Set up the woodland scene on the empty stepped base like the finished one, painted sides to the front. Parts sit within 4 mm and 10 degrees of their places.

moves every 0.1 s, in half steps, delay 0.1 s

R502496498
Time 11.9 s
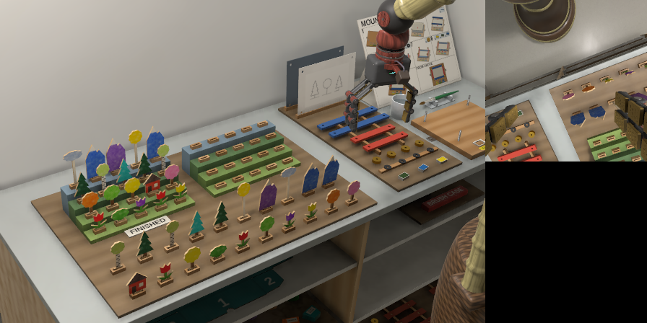C532 R588712635500600501404500472132e639580568

R499494494499500504500
R493490486500502510500
R484480470501502515500
R473470453501502516500
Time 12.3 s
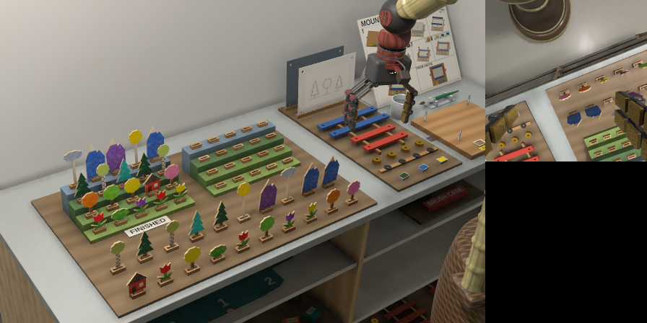C532 R586711634495600500404496473132e640580567

R462462439500504518500
R454456429500504520500
R450454426499502522500
R450454426499502522500
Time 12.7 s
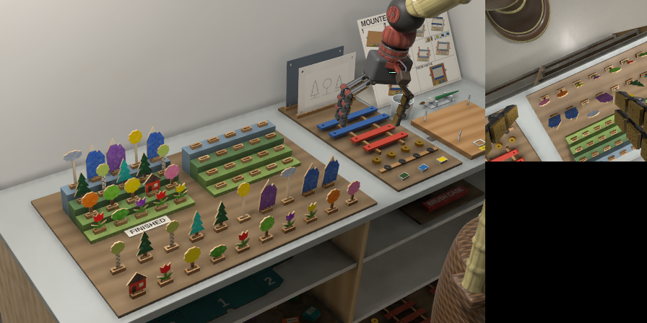C532 R577703620482598502405483475132e646577556

R450454426499504522500
R451452424497504522500
R450454426497502522500
R453456431499502522500
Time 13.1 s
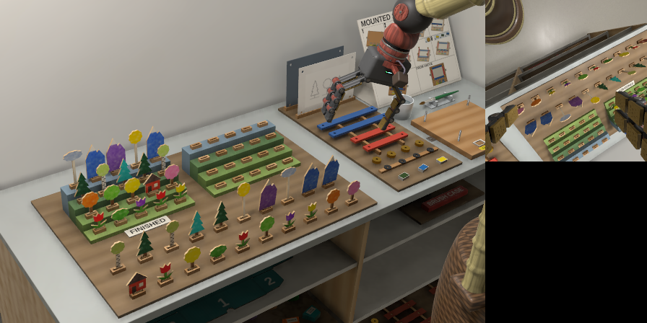C532 R566694604467594503408468477132e655575544

R460460440499502522500
R468466450498502520500
R477476464498502518500
R484484478498502518500
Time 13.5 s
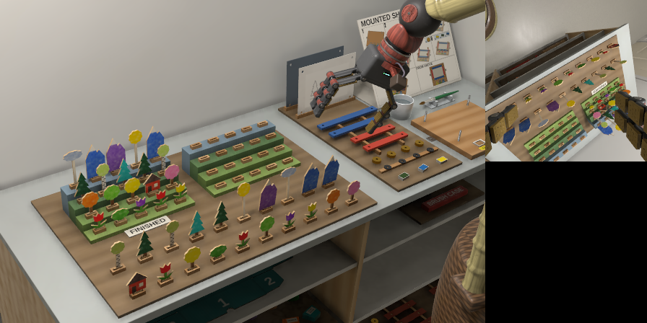C532 R557686592453588504413455479132e664575538

R494490489499502512500
R501494494
hold
hold
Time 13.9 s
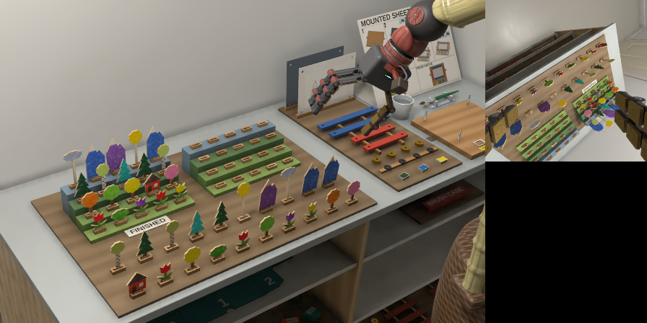C532 R555685590447585504416449480132e667576536

R502496498
hold
R505494497
R507492497
hold
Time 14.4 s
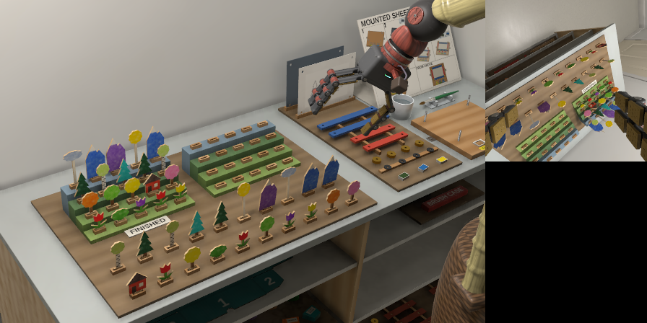C532 R555685590447585504416449480132e667576536

hold
hold
B501501500
B506504500
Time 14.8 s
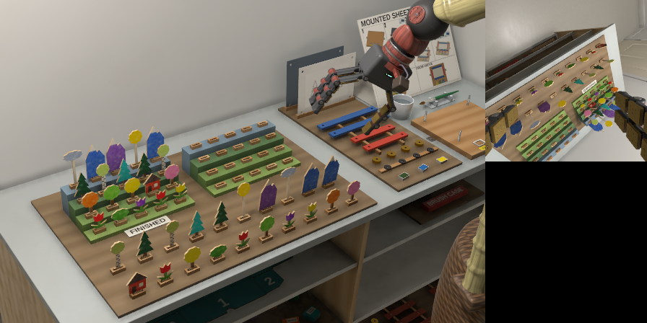C532 R556684590447585504416449480132e667576535

B515508500
B524513500
B531518500
B536522499
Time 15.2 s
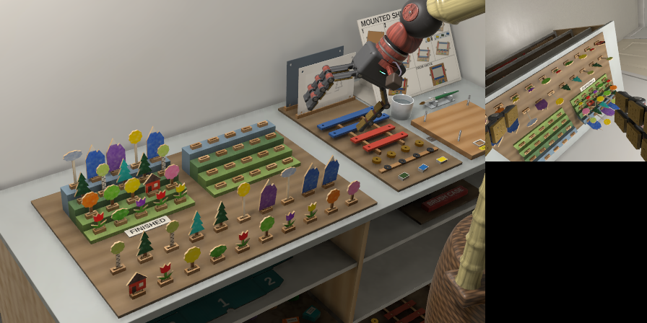C532 R552684594447585504416449480132e662576540

B540524499
B542524499
R505496497 B541524500
B537522500
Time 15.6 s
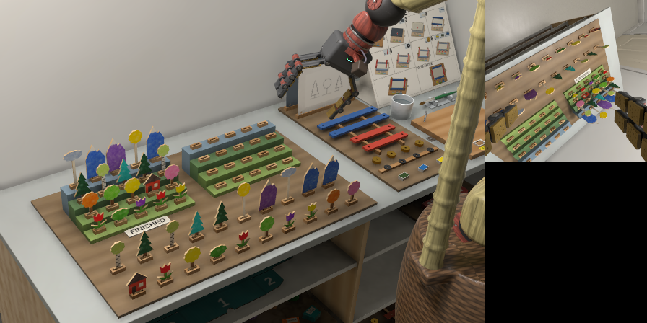C532 R536685608448585504416449480132e648576554

B532518500
B525514499
B517510500
hold
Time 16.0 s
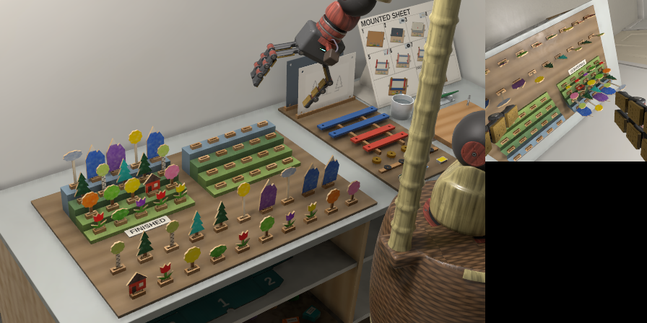C532 R525685620448585504416449480132e637576564

hold
hold
hold
hold
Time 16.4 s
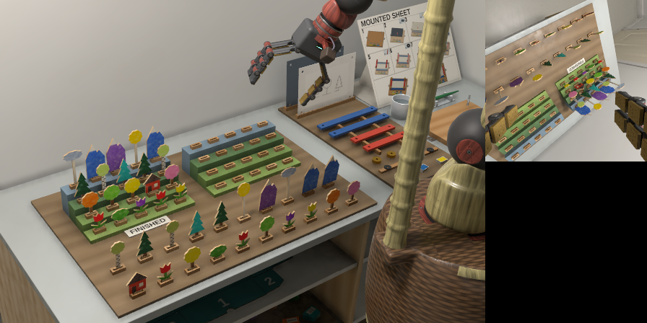C532 R524684620447585504416449480132e636576565

hold
hold
hold
hold
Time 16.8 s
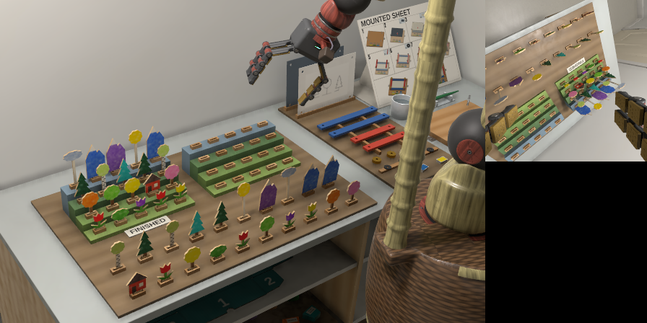C532 R523685621448585504416449480132e635576566

R504500499
R502514500e495516505
R500530500e495534503
R502542498e498544502
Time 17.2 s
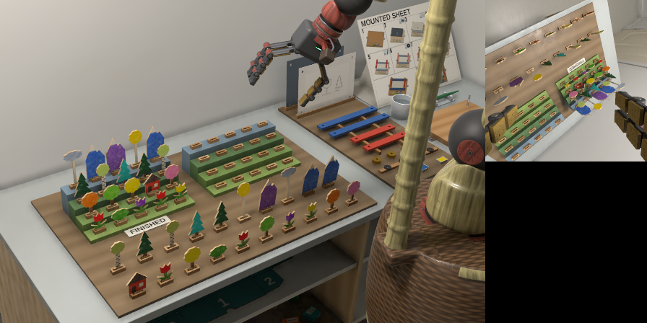C532 R523686621447585504416449480132e635577566

R503536497e500542500
R505526497e500534500
hold
hold
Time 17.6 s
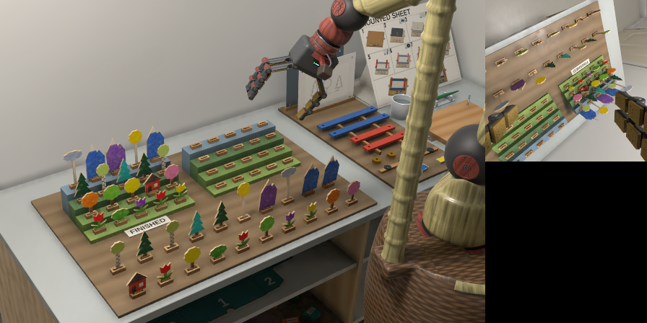C532 R523695621448585504416449480132e635585566

hold
R502500498
hold
R502498498500502500460
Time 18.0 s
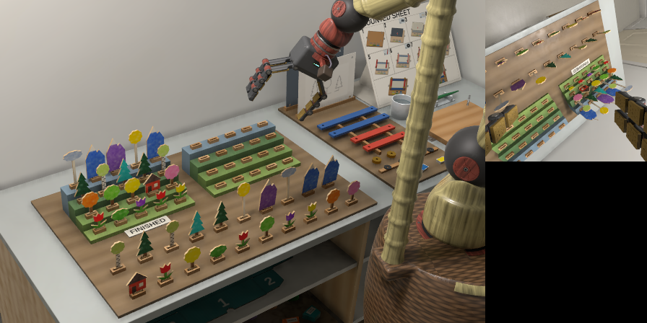C532 R523695621447585504416449480132e635586566

R503498497497508497460
R501504494495516493460
R499520494494520491500
R496536489494522491500
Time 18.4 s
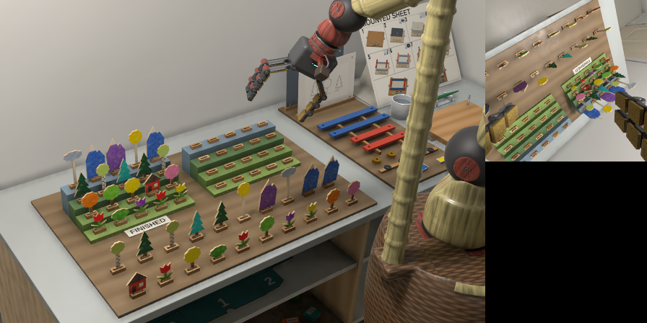C532 R523695620450586506414451487132e634585567

R493554486492524490460
R492566482492526490460
R492574480492528488460
R490574478492530488460
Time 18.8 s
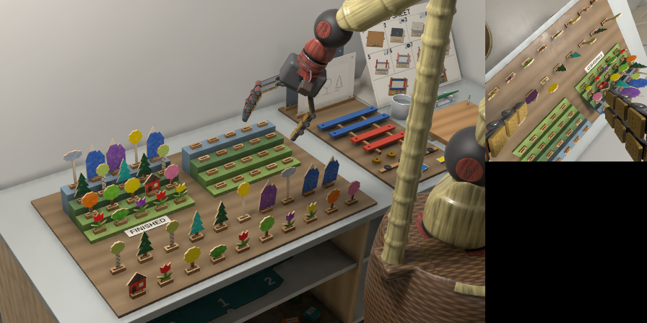C532 R521707618458591509409458506108e626585572

R489574477490530488460
R487574475490530488460
R487574475490532488460
R487572473490532490460
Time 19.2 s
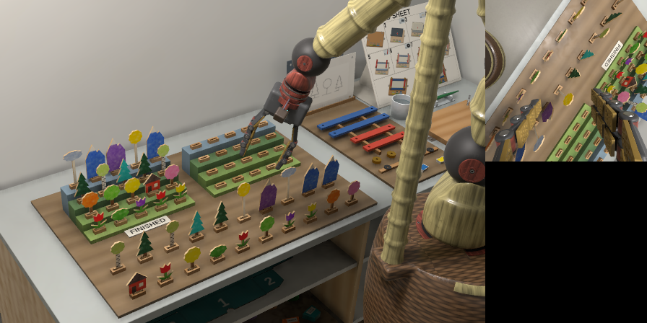C532 R518724613470595510410468529071e609587579

R485572472490532490468
R484572470490530488500
R482570470490530488500
R482566470492530490500
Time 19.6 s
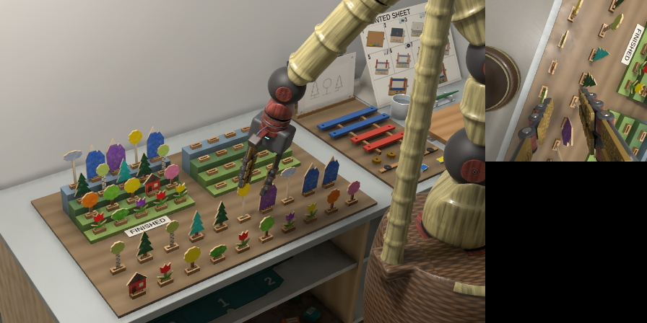C532 R514741608482598509417480552035e591593582

R483560472492528490500
R487552473492526490500
R490540479492526490500
R493530484491524492500
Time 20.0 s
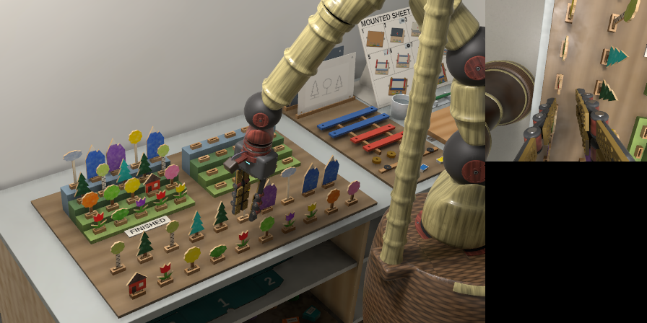C532 R509755602492600506428491569030e574601584

R496520491491522492500
R501512496493520492500
hold
R503498497
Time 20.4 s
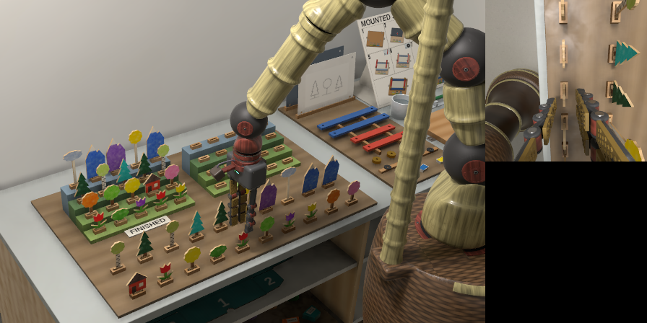C532 R508761600500600500441500581030e567606585

hold
hold
R504508499
R505522497500502502500
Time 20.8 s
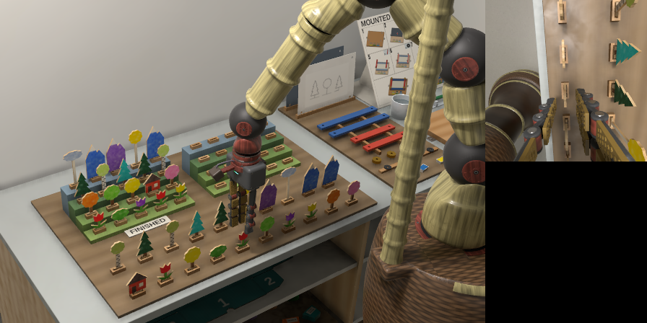C532 R508761599500600500442500581030e567606585

R505536497
R505540497
R505532497
R502518498
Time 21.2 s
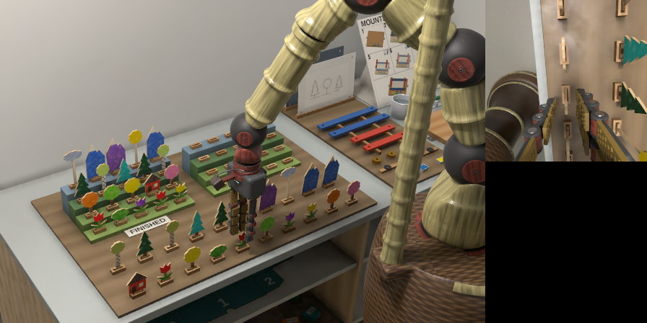C532 R508768599500600500443500582030e562610586

hold
hold
R502496498
R502498498500500500470
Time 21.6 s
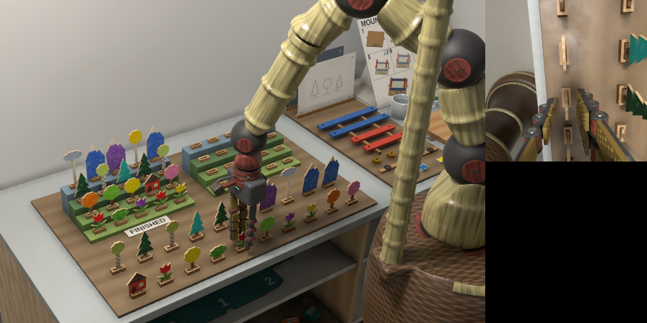C532 R508771599499600500443500582030e561612587

hold
hold
hold
hold
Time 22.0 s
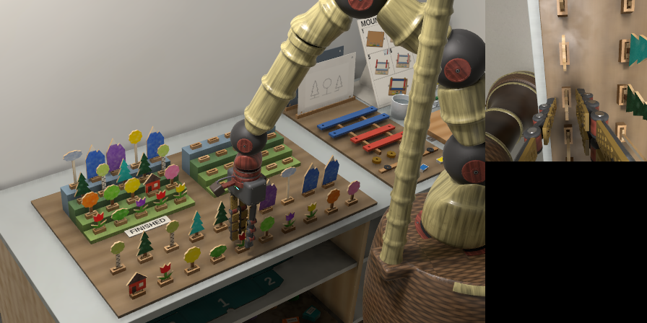C532 R508771599500600500443500582030e561612587

hold
hold
hold
hold
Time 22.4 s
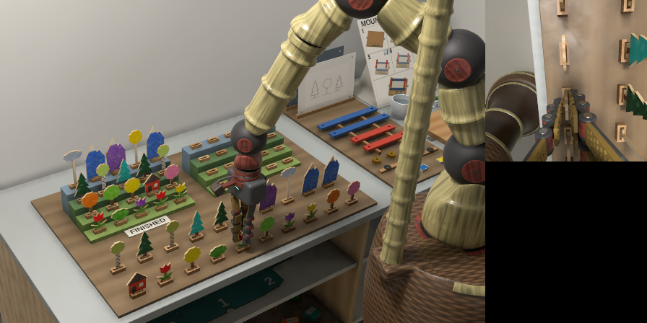C532 R508771599500600500443500582005e561612587

hold
R502494498
R502484498
R502470498
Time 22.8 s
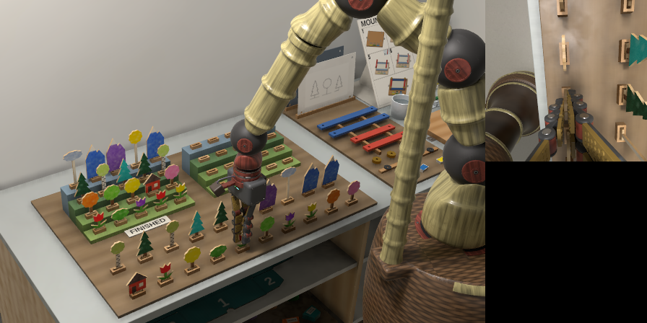C532 R508771599500600500443500582004e561612587

R502446500
R499426504
R490416518
R480420535
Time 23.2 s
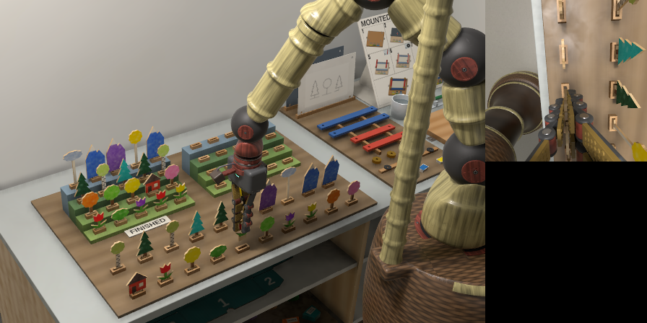C532 R508761600499600500443499582004e568606585

R466434556
R456448574
R455466587
R460484594
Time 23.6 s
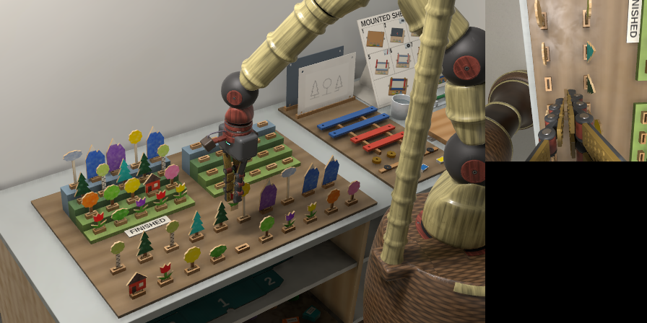C532 R501747611499600499443500582004e571602589

R469502596
R480516596
R490530596
R496538595
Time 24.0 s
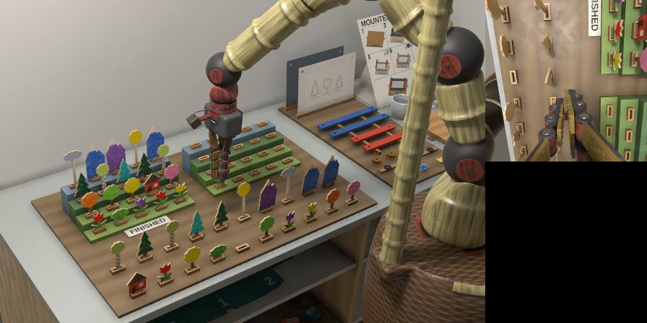C532 R494747632500600499443501582004e566608600

R501544590
R504544585
R505538571
R505530552
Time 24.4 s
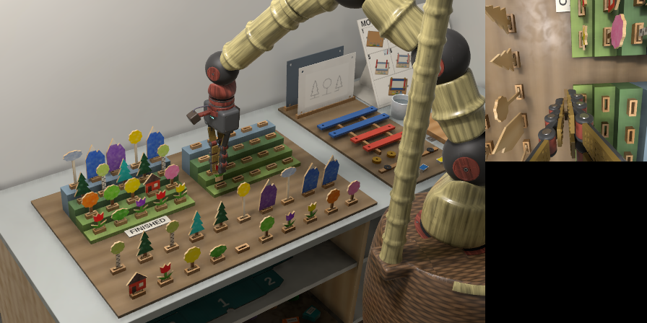C532 R493756652500600499443501582004e561617612

R505522532
R503514517
R503504507
hold
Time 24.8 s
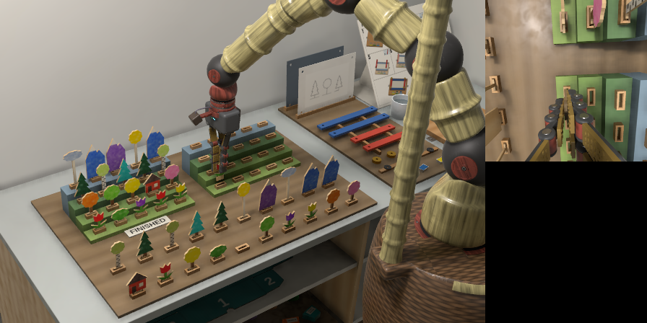C532 R493762661500600500443500582004e559622617

hold
hold
R502504498
R504512499
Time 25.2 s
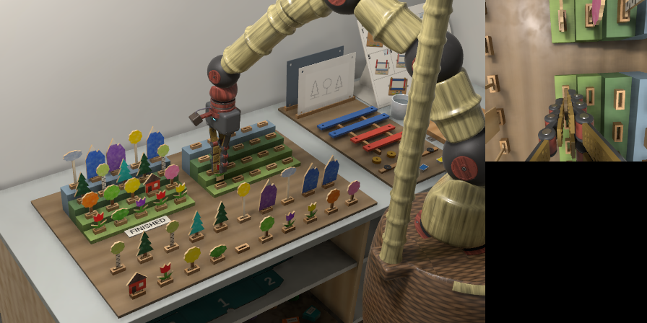C532 R493762661500600500443500582004e559622617

R504516499
R504516499
R502512498
R502508498
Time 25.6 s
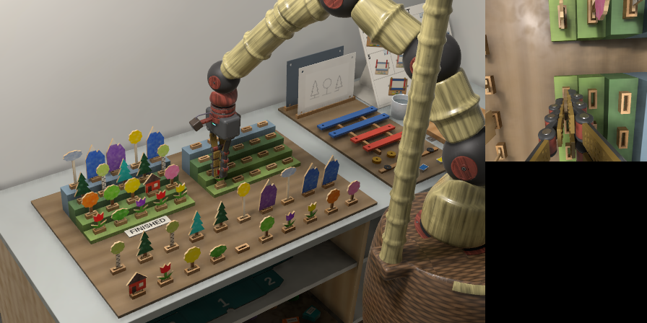C532 R494766661500600500443500582004e557624618

R502504498
R502502498500502502500
R502498498500506502500
R502496498500510500500
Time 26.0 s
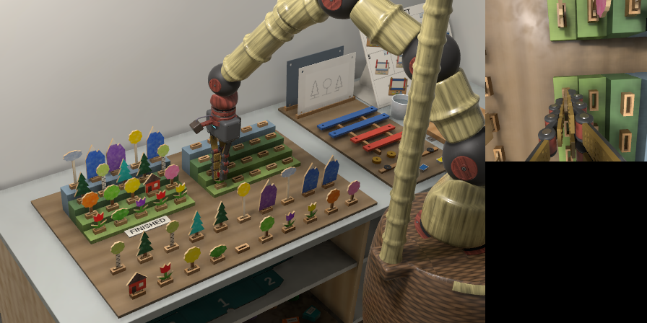C532 R494768662499600500444500583003e557625619

R500496498500508500500
hold
hold
R502496498500502500514
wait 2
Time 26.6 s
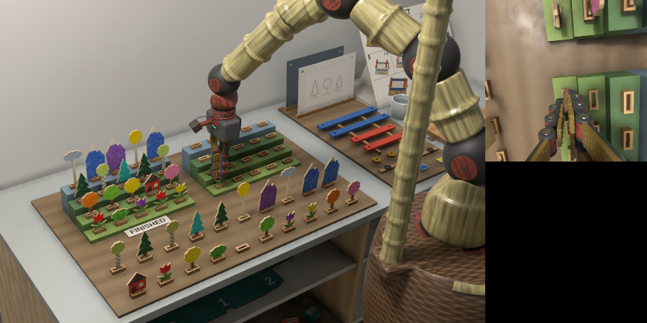C532 R494768662500600500447500585004e557625619

hold
hold
hold
hold
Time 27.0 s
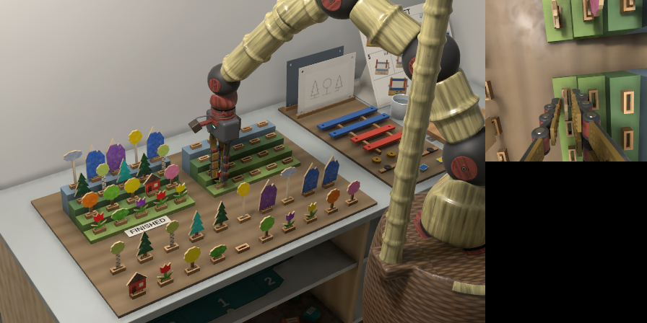C532 R494768661500600500447500585020e557625619

hold
R502490498502500500510
R502480498
R501462496500498502500
R501440496
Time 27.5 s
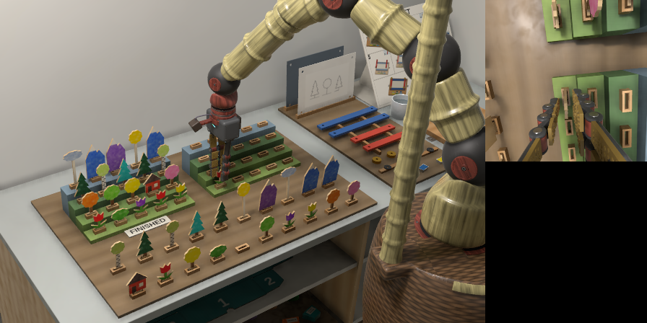C532 R494766662499600501448499585020e557624618

R497432487
R491440467
R484456441500498498500
R483470419
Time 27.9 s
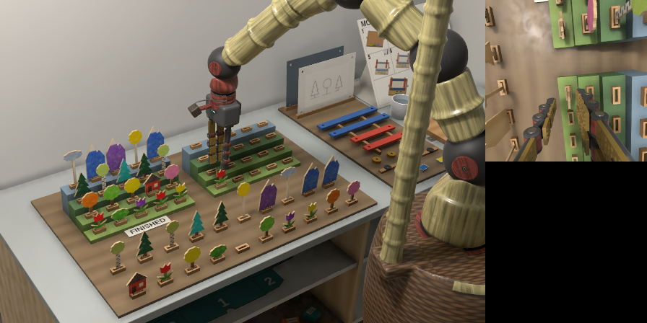C532 R493754658498600500447499585030e561617614

R490482402
R495486397500498500500
R502490396
R506494397
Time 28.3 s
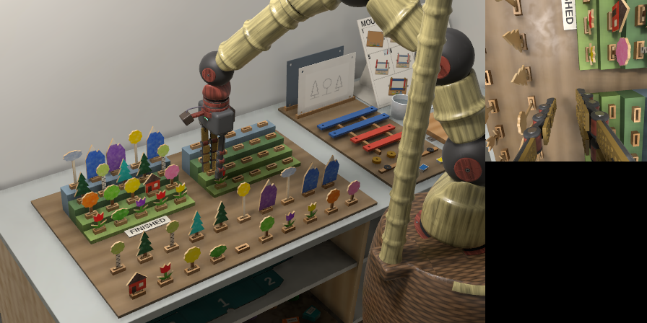C532 R489750638499600501446499584030e562612603

R508498397498498502500
R511504398
R514510397498498500500
R514516397
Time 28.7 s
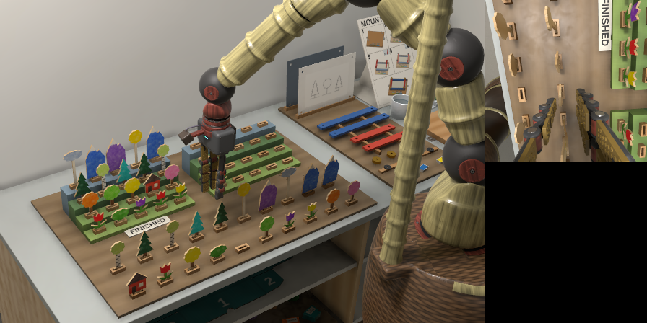C532 R490750616499600501445499583030e563609592

R514524405
R516536414
R513544431498498502500
R510548455
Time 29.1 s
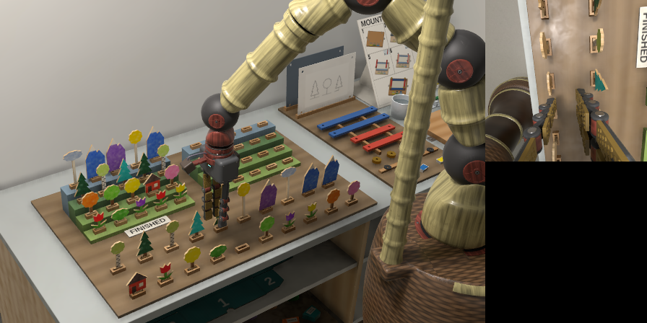C532 R493756595499600501444499583030e562609583

R507542477
R504528491
R503514497500498500500
hold
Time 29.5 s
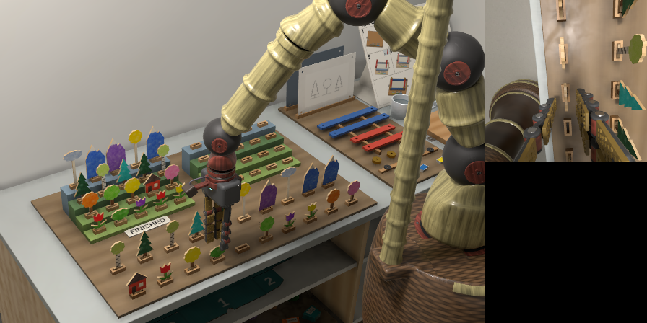C532 R494766589499600500443499582030e558613580

hold
hold
R502506498
R502516498
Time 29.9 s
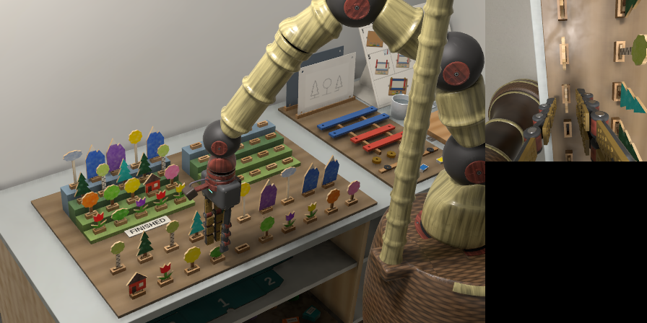C532 R494766589499600500443499582030e557614580

R502524498
R502526500
R502522500
R502512498
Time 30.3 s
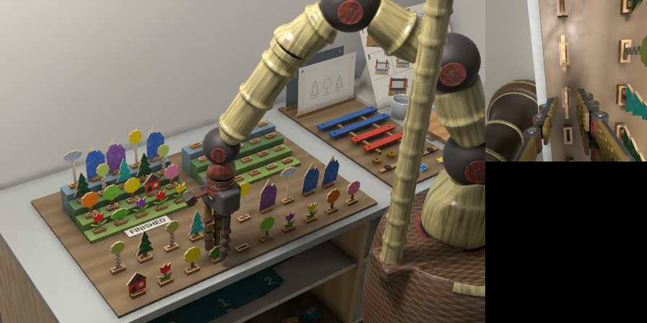C532 R494772589499600500443500582030e554617581

hold
R502498498
R502496498500500500470
hold
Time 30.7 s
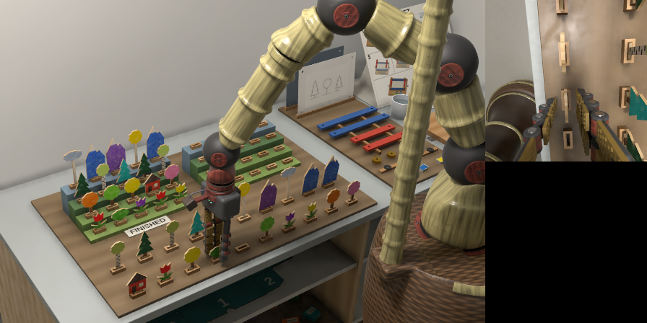C532 R494774589499600500443499582030e553618581

hold
hold
hold
hold
hold
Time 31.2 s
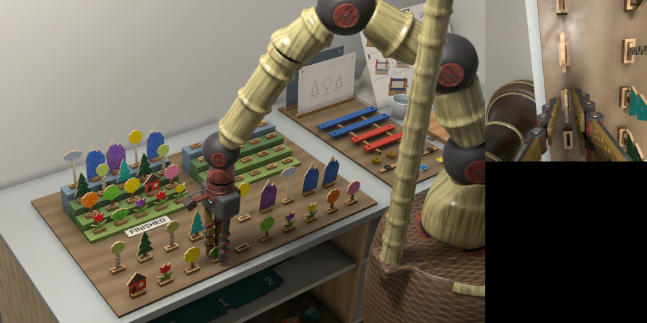C532 R493774589499600500443500582018e553618581

hold
hold
hold
hold
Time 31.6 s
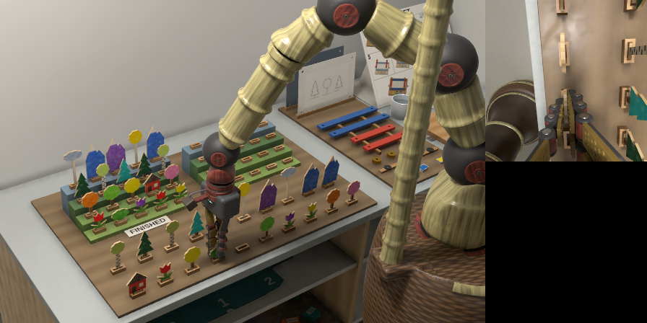C532 R493774589499600500443500582004e553618581

R502486498
R502470498
R502448500
R503430505
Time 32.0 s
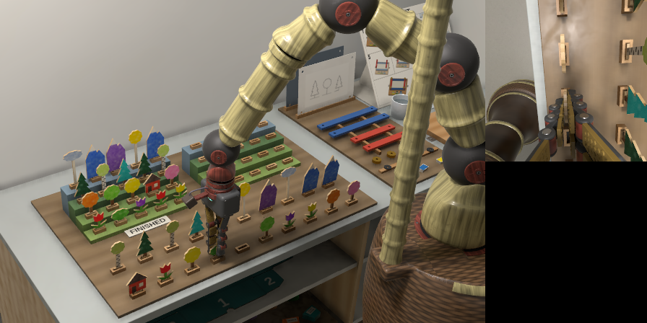C532 R493771589499600500443499582004e554616581

R506420522
R509422543
R513428562
R514434577
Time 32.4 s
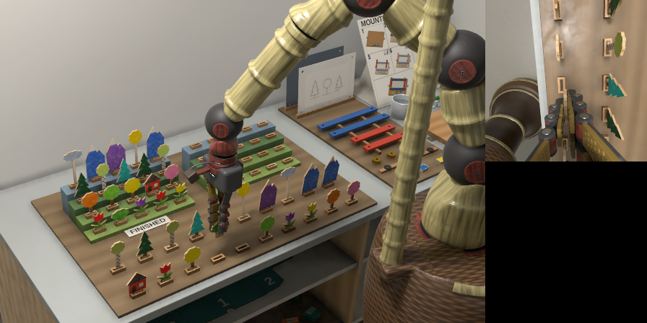C532 R494756594499600500443499582004e564608582

R517442585
R515452591
R516466596502500500500
R518482600
